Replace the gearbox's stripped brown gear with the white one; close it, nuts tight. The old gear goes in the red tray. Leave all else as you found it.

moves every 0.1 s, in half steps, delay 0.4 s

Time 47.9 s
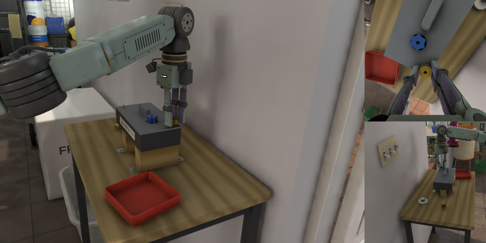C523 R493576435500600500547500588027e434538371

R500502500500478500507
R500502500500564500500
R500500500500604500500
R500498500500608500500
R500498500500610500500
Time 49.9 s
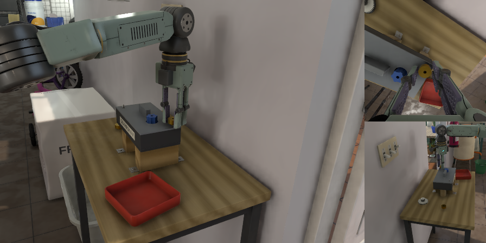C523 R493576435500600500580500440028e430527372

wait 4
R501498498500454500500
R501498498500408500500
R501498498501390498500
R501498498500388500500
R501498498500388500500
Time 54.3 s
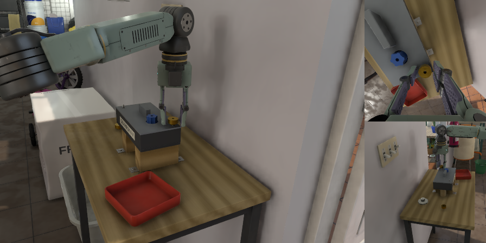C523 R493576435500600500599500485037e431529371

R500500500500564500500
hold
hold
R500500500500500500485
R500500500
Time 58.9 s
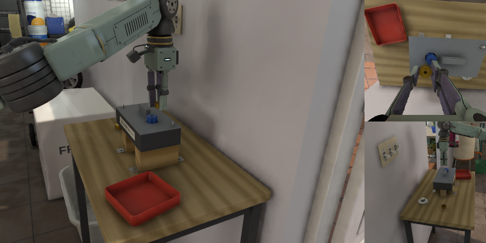C523 R478566442501600500463500593027e431533369

R393534550501582503500
R395548551502582504500e506498522
R404566547503582502500e522532526
R417586540502582501500e524536530
R439600530501576503500
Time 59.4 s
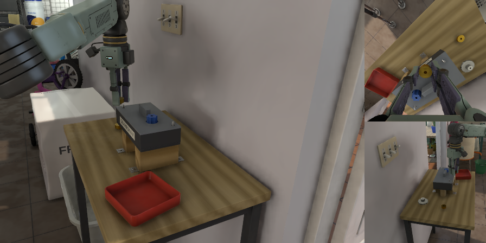C523 R448571456501600499537500593027e429525370

R459602520502566501500
R478592510502544501500
R491570504502520501500
R497542501
R500520500
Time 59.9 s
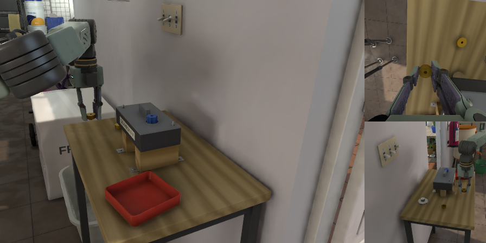C523 R426592466500600499590500543027e433531377

hold
R500502500
hold
hold
R500500500500500500517
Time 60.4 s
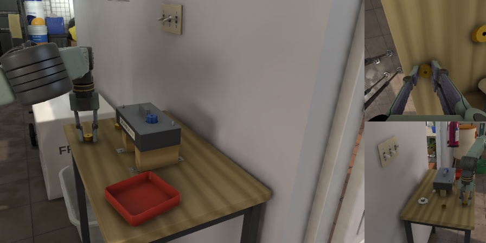C523 R424606467500600500596500529027e435535378

hold
hold
hold
hold
hold
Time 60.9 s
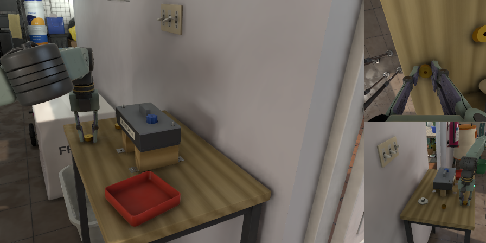C523 R424606467500600500596500529031e435535378

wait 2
R500486500
R500470500500502500489
R503452499500516500500e495488497
R505436499500536500500e498496496
R511428497500566500500e499500495
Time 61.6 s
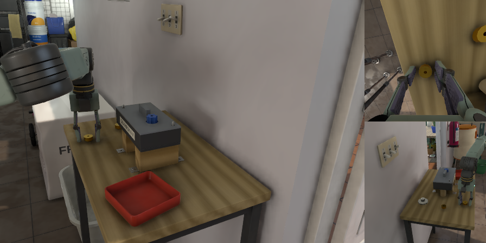C523 R424606467500600500596500529044e434535378

R519426495500594500500e494486494
R530428492500608500500e491480492
R539432488499610502500e489478491
R550442485499606502500e487474490
R558448483500610500500e490482490
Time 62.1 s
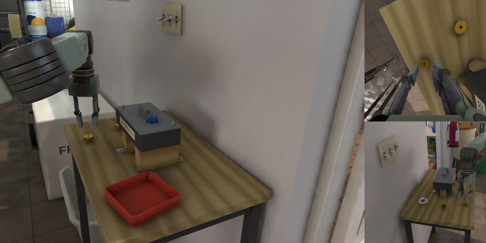C523 R426590467500600501600500493033e433532376

R562460480498606499500e489482491
R569466480498608499500e492488493
R572472479500608500500e496494495
R573482477500606500500e493486496
R574486475498606499500e491482500
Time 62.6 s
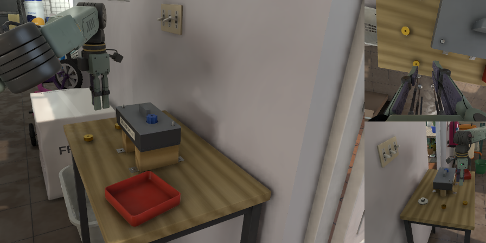C523 R437574463500600500553501415033e431527374

R576486476499606497500e501500505
R576496476499600497500e505506507
R569510480500584500500
R547526486500552500500
R525540493501522498500
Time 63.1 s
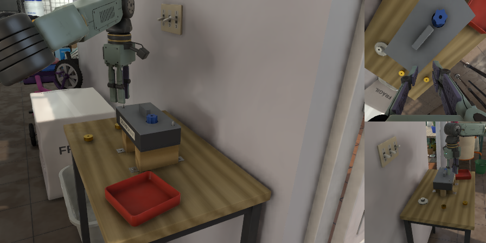C523 R459567457499600500446500416033e429524374

R508540498
R500532500499500497475
R498518499
R500506500500498500500
hold
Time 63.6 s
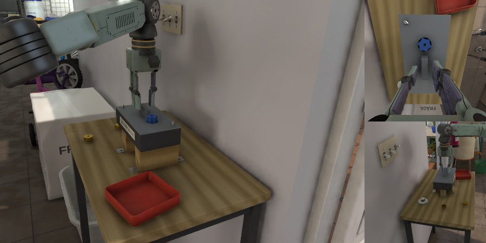C523 R472573453500600500411500455033e430527374

hold
hold
hold
hold
hold
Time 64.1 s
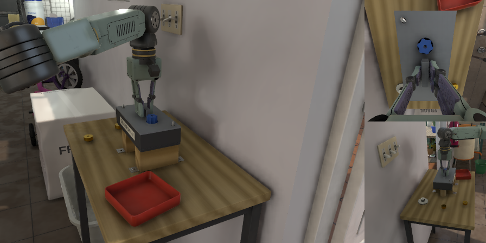C523 R472576452500600500411500454014e431528373

hold
R500486500
R500474500
R497464498
R490462494
R470464476
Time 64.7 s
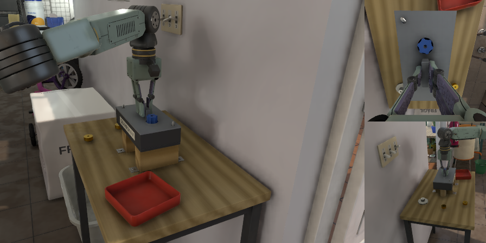C523 R472576453500600500411500454014e430527373

R444472457
R423486442e469498425
R411500433e473524413
R416530434e474536416
R427560442e474538425
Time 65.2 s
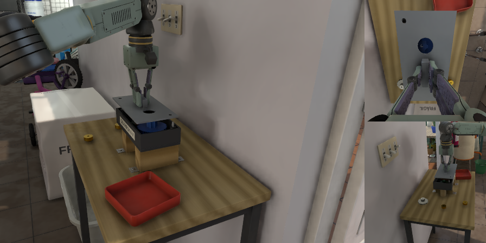C523 R468567449501600500411501454014e426522368

R448590459
R467608474
R480610486
R488604493
R495584497
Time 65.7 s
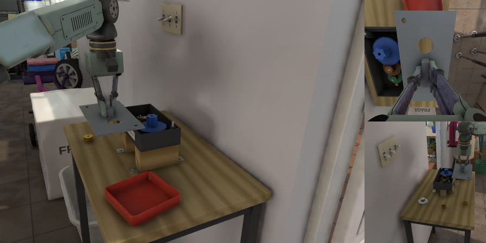C523 R446575433501600500411501454014e419530347

R498560499
R500534500
R500518500
R500506500e503510499
hold
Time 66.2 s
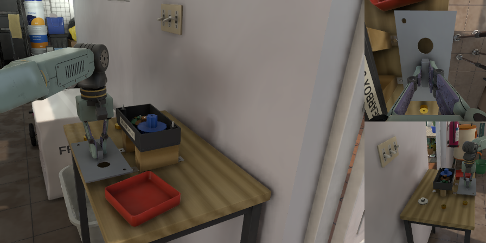C523 R443601430500600500411500454014e420541343

R500500500
hold
R500500500500500500520
hold
hold
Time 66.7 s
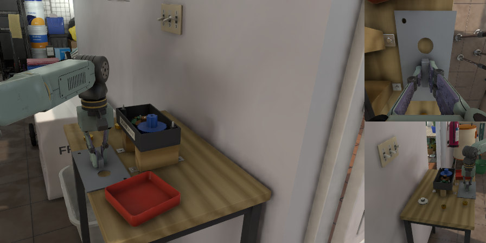C523 R443605430500600500411500454014e420542342

hold
hold
hold
hold
hold
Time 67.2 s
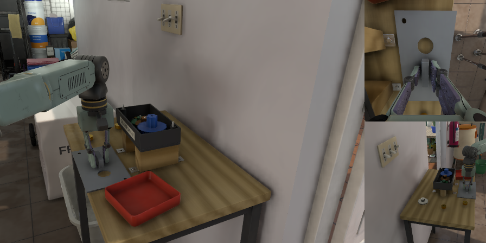C523 R443605430500600500411500454032e420543342

R500488500
R500474500500500500512
R501460498498498499500
R503450499497490498500
R506438501488470493500
R512432502480450486500
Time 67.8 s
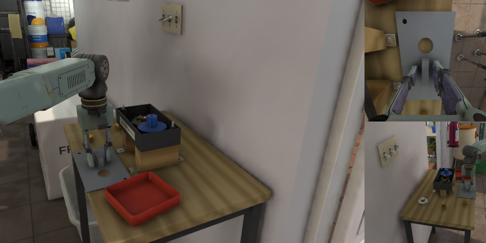C523 R443603430500600500411500454034e420542342

R520432505477440480500
R528436507479438476500
R540442511483438474500
R549448514485438473500
R557460517489436471500
